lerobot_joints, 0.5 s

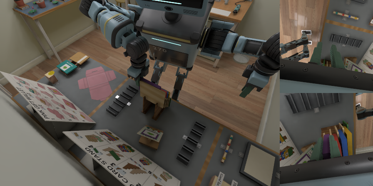R joints 158 15 -114 102 -55 73 173, 443 -33 215, 0 0 -100, -99 16 0, 16. L joints 157 76 -94 113 112 -115 -58, 380 409 301, 0 0 -100, 99 -16 0, 22. Torso joints 373. Base. Camera 890 211 785, -54 -29 -79, -44 90 -3
{"right_j1.pos": 157.7, "right_j2.pos": 15.2, "right_j3.pos": -113.9, "right_j4.pos": 102.3, "right_j5.pos": -55.1, "right_j6.pos": 72.9, "right_j7.pos": 172.7, "right_grip.pos": 14, "left_j1.pos": 156.8, "left_j2.pos": 76.4, "left_j3.pos": -94.3, "left_j4.pos": 113.1, "left_j5.pos": 112.1, "left_j6.pos": -115.4, "left_j7.pos": -57.7, "left_grip.pos": 20, "t1.pos": 372.8, "forward.pos": 0.0, "left.pos": 0.0, "turn_left.pos": 0.0}

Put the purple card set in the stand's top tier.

{"right_j1.pos": 157.9, "right_j2.pos": 14.4, "right_j3.pos": -116.2, "right_j4.pos": 103.0, "right_j5.pos": -54.9, "right_j6.pos": 70.2, "right_j7.pos": 172.5, "right_grip.pos": 12, "left_j1.pos": 156.7, "left_j2.pos": 76.3, "left_j3.pos": -94.3, "left_j4.pos": 113.1, "left_j5.pos": 112.1, "left_j6.pos": -115.3, "left_j7.pos": -57.7, "left_grip.pos": 20, "t1.pos": 373.0, "forward.pos": 0.1, "left.pos": 0.0, "turn_left.pos": 0.0}
